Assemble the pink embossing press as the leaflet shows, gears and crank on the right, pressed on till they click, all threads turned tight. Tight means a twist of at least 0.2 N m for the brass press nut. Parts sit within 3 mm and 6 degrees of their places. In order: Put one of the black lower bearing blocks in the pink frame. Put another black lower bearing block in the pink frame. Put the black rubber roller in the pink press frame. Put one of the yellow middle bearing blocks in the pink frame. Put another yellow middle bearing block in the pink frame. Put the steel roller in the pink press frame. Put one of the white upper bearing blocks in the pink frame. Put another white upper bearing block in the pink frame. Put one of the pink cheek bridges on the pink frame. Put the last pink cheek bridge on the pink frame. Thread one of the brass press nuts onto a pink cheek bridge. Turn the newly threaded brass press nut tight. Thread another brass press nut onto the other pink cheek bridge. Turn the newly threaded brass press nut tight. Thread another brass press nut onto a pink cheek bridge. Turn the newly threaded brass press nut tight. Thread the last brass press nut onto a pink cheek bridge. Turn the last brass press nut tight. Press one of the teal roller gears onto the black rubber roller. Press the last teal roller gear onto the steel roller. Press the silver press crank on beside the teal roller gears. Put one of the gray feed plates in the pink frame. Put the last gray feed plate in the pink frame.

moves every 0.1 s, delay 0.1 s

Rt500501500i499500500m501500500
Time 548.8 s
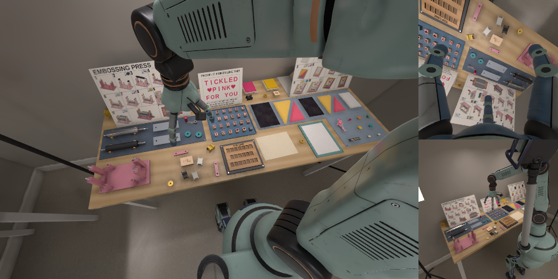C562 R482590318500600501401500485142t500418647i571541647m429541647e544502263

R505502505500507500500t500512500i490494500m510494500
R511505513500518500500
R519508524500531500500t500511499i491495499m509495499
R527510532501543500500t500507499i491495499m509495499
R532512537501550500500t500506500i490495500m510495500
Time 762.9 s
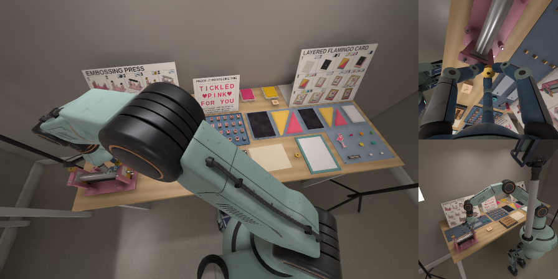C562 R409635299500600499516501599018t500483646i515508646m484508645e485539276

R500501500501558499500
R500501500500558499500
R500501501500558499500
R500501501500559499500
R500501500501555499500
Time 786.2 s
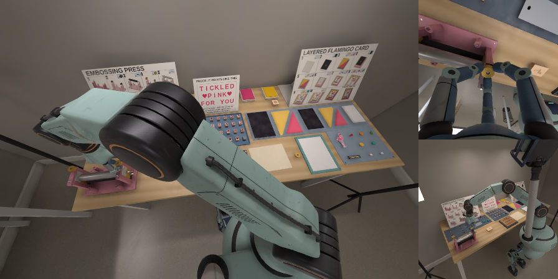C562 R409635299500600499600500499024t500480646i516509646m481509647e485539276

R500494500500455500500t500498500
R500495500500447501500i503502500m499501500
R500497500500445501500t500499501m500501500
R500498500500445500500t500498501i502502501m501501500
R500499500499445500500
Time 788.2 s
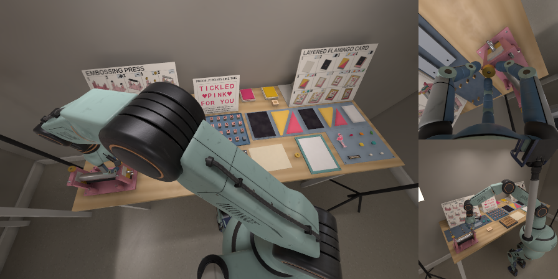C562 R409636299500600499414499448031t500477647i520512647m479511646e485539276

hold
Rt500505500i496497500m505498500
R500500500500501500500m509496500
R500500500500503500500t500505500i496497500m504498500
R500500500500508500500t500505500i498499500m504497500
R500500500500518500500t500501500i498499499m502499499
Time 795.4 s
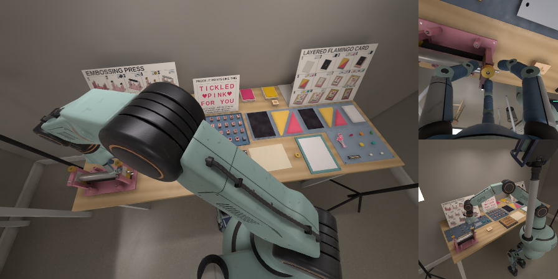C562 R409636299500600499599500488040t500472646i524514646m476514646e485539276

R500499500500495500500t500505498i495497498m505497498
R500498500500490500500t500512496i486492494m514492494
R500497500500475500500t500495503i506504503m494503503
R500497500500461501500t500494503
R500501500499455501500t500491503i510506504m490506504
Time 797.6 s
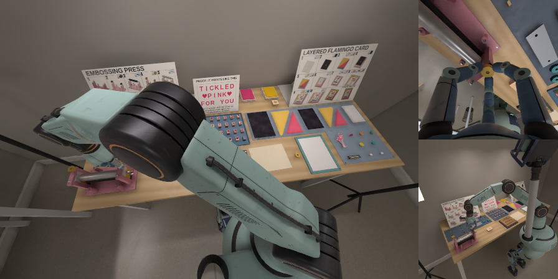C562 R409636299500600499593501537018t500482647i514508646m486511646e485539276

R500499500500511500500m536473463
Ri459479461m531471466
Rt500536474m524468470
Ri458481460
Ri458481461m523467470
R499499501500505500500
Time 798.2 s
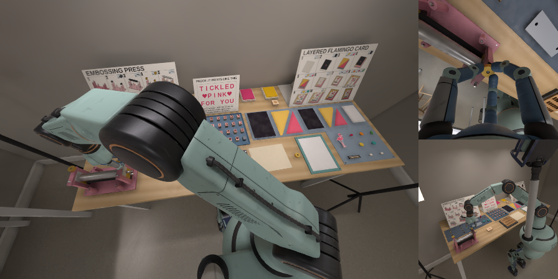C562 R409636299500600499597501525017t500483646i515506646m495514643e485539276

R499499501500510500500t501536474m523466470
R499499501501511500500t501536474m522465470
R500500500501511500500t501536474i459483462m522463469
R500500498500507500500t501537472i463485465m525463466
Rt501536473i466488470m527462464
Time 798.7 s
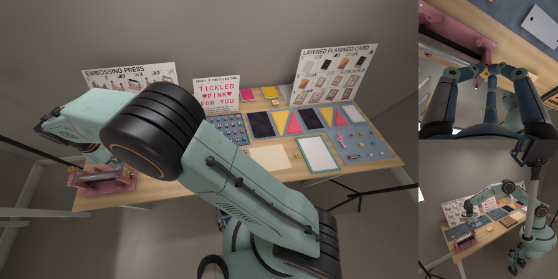C562 R409635300500600499600500508012t500484646i509502643m492514644e485539276

Rt501535474m526461463
R500502495t501533476i467489471m526460462
Rt500528480i467484466m532472463
R499503495500503499500
R499503495500508499500
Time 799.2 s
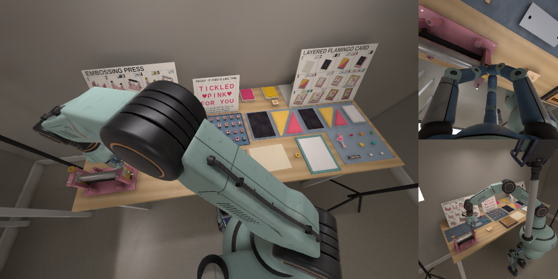C562 R409635300499600500600501506008t500489643i509502643m493515644e485539276

R499504495499510500500
R501504494499509499500i466489469m517481478
R501503494499505499500
hold
hold
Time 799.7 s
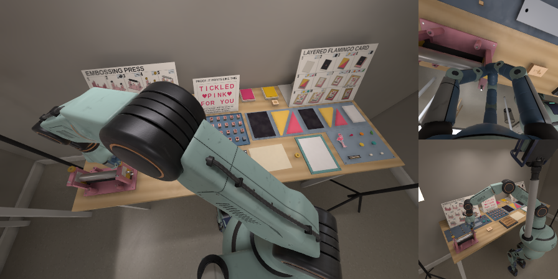C562 R408635300499600500600501491002t500492642i510497641m505506637e485539276

R502502495t500522484i470488473m516486481
R502501495t500507495i486496490m501495496
R501499495t500488503i508508502m481508507
R501497495t500481505i516513505m473512510
R501496496t500481505i518516505m475511509
R501496499i511515504m484506505
Ri503508502m491499502
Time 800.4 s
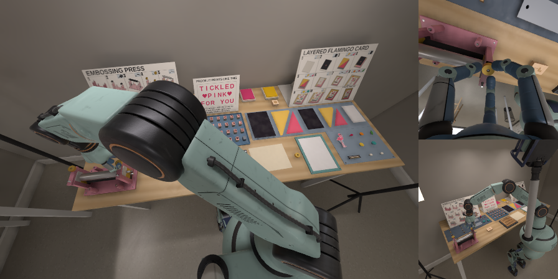C562 R409633299500600499600500492036t500473647i525509646m482516646e485538276

Rt500499500i498503501
Ri498499500m498498500
Rt500501500
R500499500
R500490500
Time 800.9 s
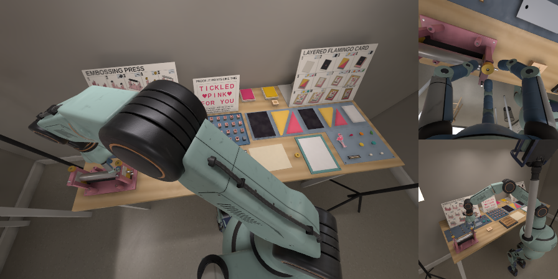C562 R409633299500600499600500492040t500472647i524514647m476514647e486538276

R502480500500499500500
R514480501500495500500
R529487503500490500500
R543495505500486500500
R551503505500484500500
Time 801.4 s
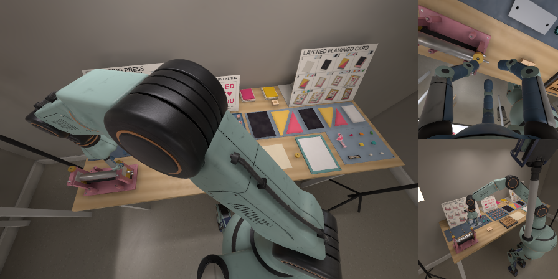C562 R420626300500600499600500505040t500472647i524514647m476514647e495528275

R553507505500483500500
R553507505500482500500
R553507505500482499500
R554507505500482499500
R552507506500482500500
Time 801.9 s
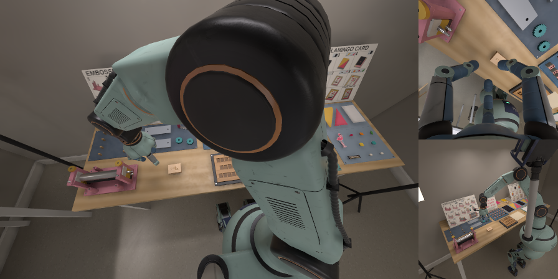C562 R446629303499600500594501535040t500472647i524514647m476514647e509518276

R552507506500483500500
R553507505500483499500
R553507505500482499500
R552507505500482499500
R552507505500483499500
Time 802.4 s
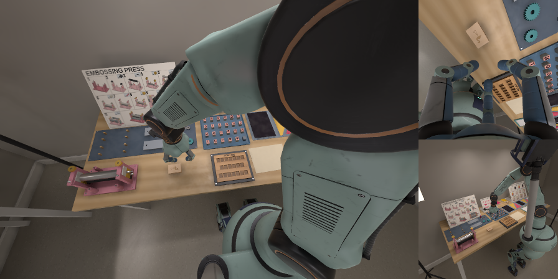C562 R475633307499600500577501564040t500472647i524514647m476514647e525510275

R553507505500483499500
R553507505500482500500
R553507505500482500500
R553507505500482499500
R552507505500482499500
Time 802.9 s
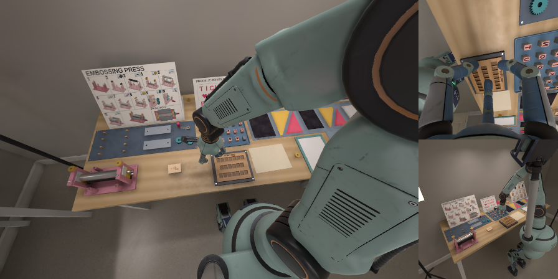C562 R507638310499600499549501587040t500472647i524514647m476514647e540505272

R551507506500482499500
R552508506501482499500
R552507506501483499500
R553507505500483499500
R553508505500482499500
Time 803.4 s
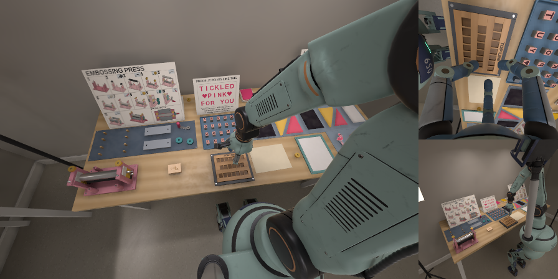C562 R535642313499600499518501598040t500472647i524514647m476514647e548505272

R553508506500482499500
R553507506500482499500
R554508506501482499500
R553508506501482499500
R553508507500482499500
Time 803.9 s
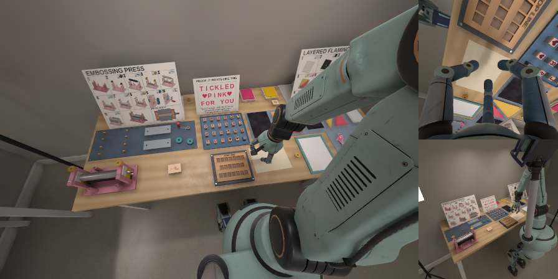C562 R564646317499600500484500599040t500472647i524514647m476514647e556507278

R553508507500482499500
R553508506500483499500
R553508506500483499500
R553508506500482499500
R552509506500482499500
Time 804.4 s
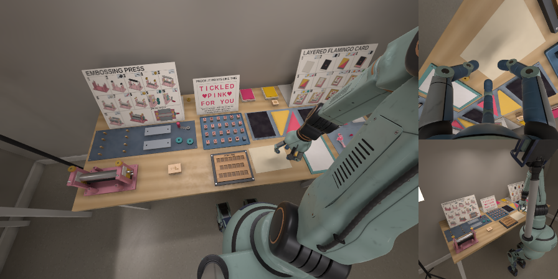C562 R592650320499600500452500588040t500472647i524514647m476514647e569512286

R550511506500483499500
R543514506501486499500
R527518504501491499500
R512519502
R504512501
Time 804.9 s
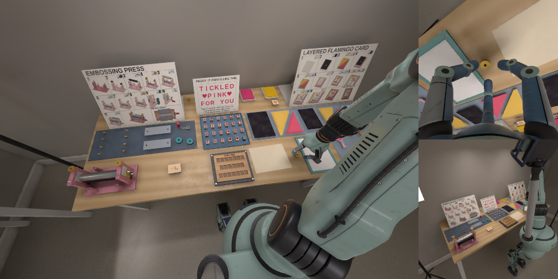C562 R611658322499600500435499576040t500472647i524514647m476514647e581520293

R500504500500500499500
hold
hold
R500493501
R500484501
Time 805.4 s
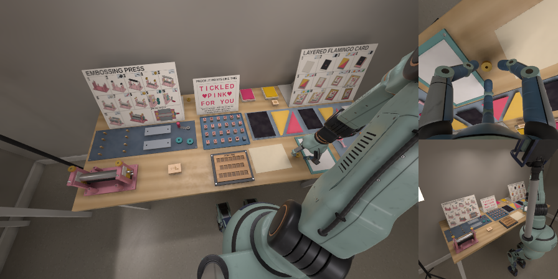C562 R611659322500600500435500576040t500472647i524514647m476514647e582520294

R500476500
R500475501
R500495503499499500500
R499519504
R500526503
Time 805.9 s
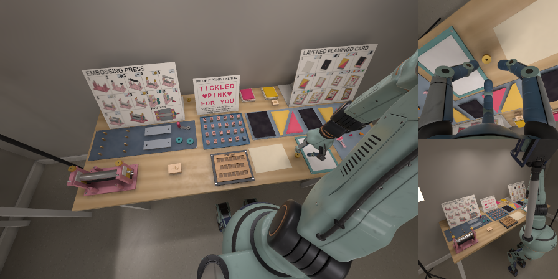C562 R611654323500600499434500575040t500472647i524514647m476514647e579518292

R501519501
R500510500
hold
hold
hold
R502506499501500500500
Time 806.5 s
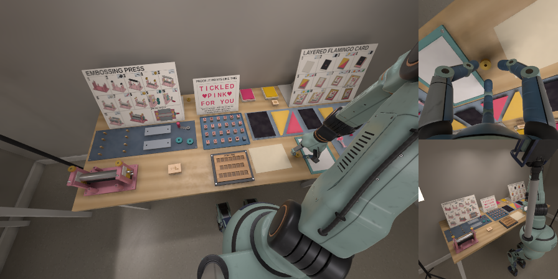C562 R611659324500600499434500575040t500472647i524514647m476514647e582521295

R504513499
R504515499
R502512500
R501509500
R500506500
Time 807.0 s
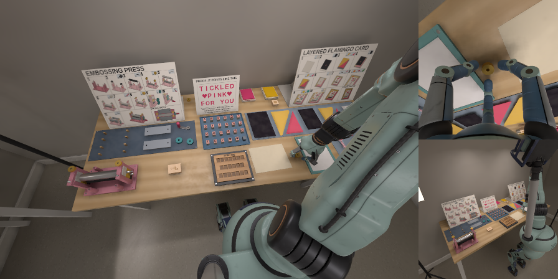C562 R612665324500600500434500575040t500472647i524514647m476514647e585525298

hold
hold
hold
Rt500512500i489494500m510494500
hold
Rt500512500i489494500m511494500
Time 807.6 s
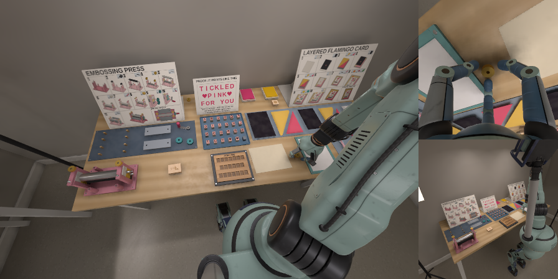C562 R612666324500600500434500575030t500478647i520512647m480512647e585525299

Rt500504499i495497498m505497498
Rt500508496i489494494m510494494
Rt500512493i484491490m516491490
Rt500513493i484491490
Rm516491491
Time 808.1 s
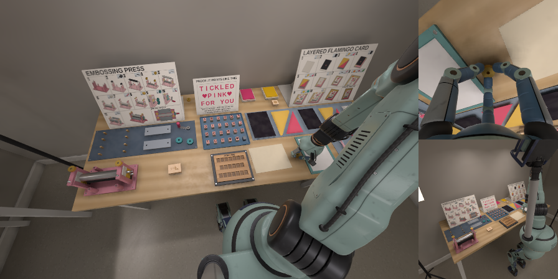C562 R612666324500600500434500575019t500483647i515509647m484509646e585525299

hold
Ri485492492
hold
R500494500
R499485499
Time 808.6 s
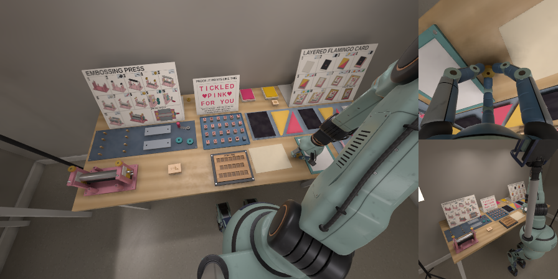C562 R612665324500600500434500575018t500484646i514508646m484509646e585525298

R493476498500497500500
R483470497500492500500
R471473496500485500500
R459481494500479500500
R451488492500475500500
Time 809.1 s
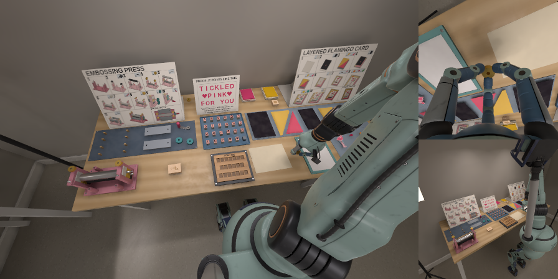C562 R600653321500600501420500560018t500484646i514508646m484509646e573514289

R448491491500474500500
R446492491499473500500
R447492492499473501500
R446492491499473501500
R446493491500473501500
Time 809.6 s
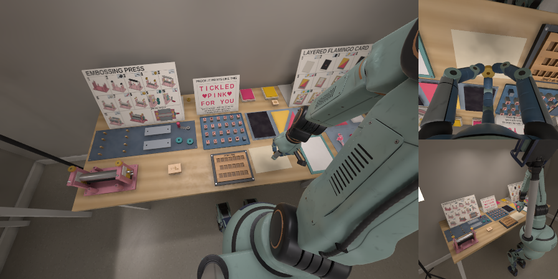C562 R571648316501600500401501514018t500484646i514508646m484509646e558508280

R446493491500473501500
R446492492499472501500
R446492492499473501500
R446493491499473502500
R445493491500473502500
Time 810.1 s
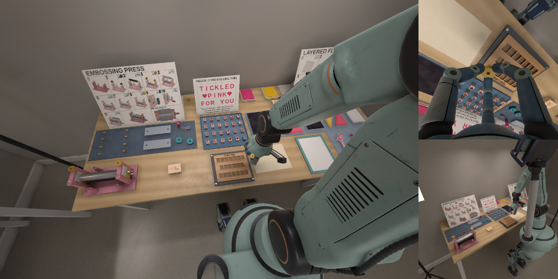C562 R542644311501600500407502463018t500484646i514508646m484509646e549504272

R446493492500473501500
R445492492499472501500
R444492492499472501500
R445493492499473501500
R446493491499473502500
